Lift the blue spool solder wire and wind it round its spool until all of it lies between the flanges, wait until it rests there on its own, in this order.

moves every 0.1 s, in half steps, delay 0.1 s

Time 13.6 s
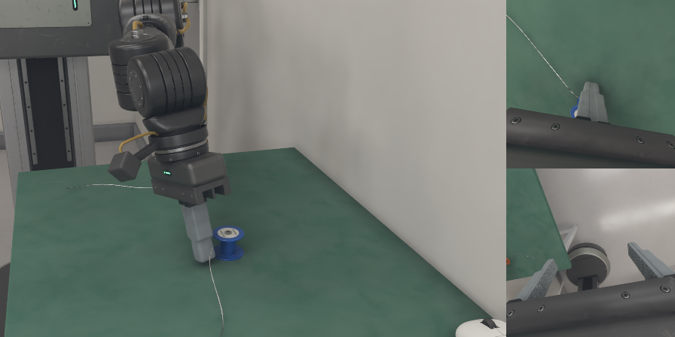C522 R388529418500600500406500467110e344461463 L490593406523596484443526578000e461533489

L557498461475518491500
L565498485486518500500
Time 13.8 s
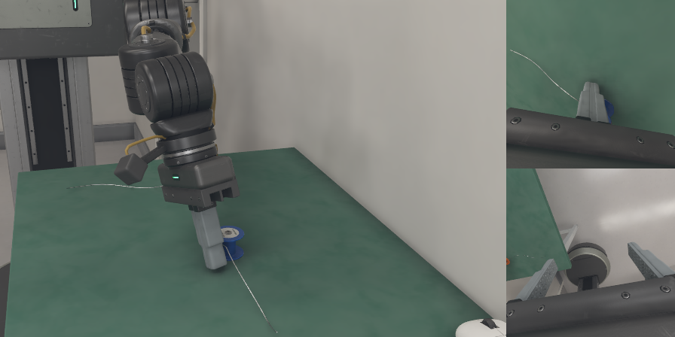C522 R388529418500600500406500467110e344461463 L494593401525594475449534579000e462536490

L562502514499516509500
L555502541511516519500
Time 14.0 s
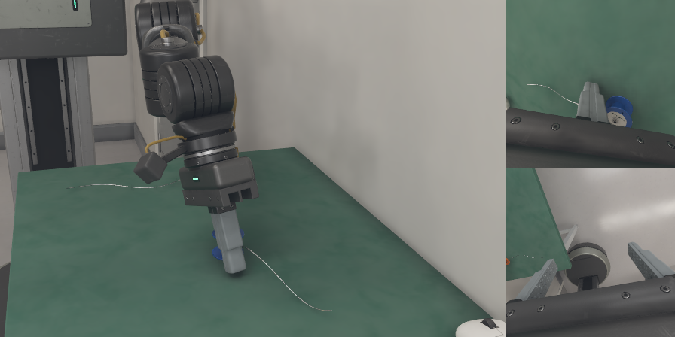C522 R388529418500600500406500467110e344461463 L500593401523593470454537581000e466538491

L536502555520518525500
L514500559521518530500
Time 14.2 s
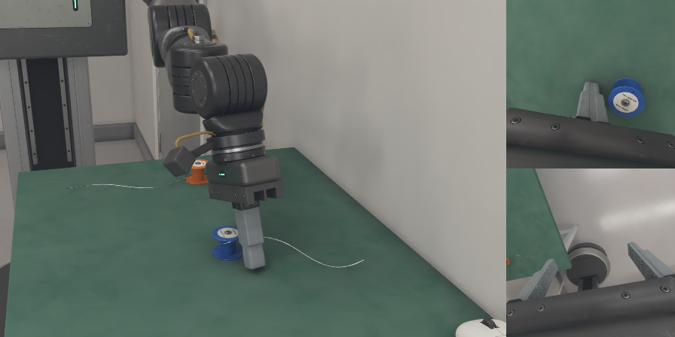C522 R388529418500600500406500467110e344461463 L505594405515595473456531584000e471539492

L493500558521518533500
L483500556520516532500
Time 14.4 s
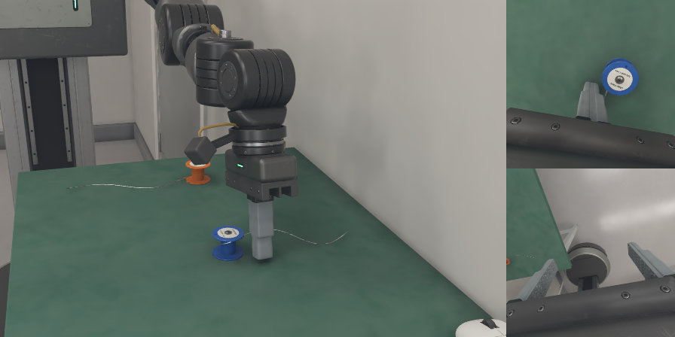C522 R388529418500600500406500467110e344461463 L506594410504598480459520589000e475539493

L478498552519518529500
L469500547515518524500
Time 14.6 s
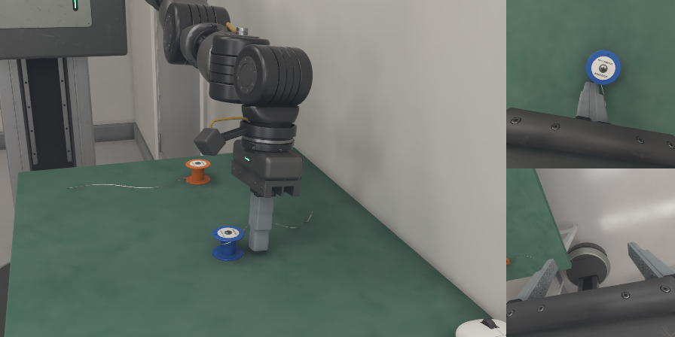C522 R388529418500600500406500467110e344461463 L505594416493599486462510592000e478539494

L463500538511516517500
L456502524499514504500
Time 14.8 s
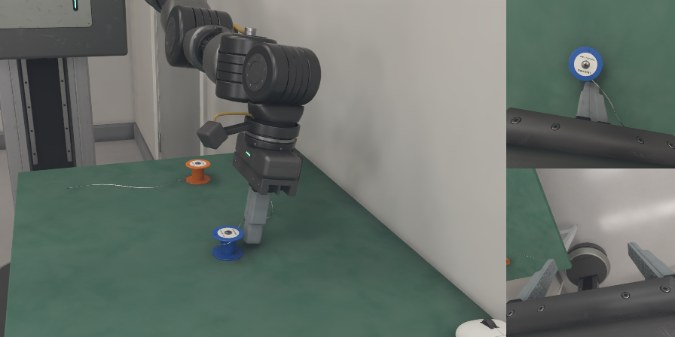C522 R388529418500600500406500467110e344461463 L502594420485598491467503594000e478541495

L454500508487512494500
L451500499481512485500
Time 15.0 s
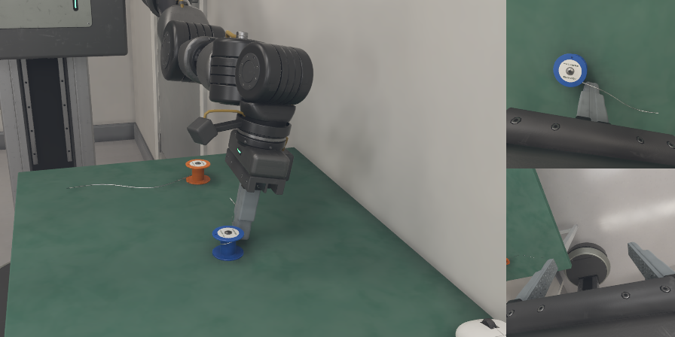C522 R388529418500600500406500467110e344461463 L498594422484598491472504596000e476547496

L453500491483512479500
L455500480489510473500
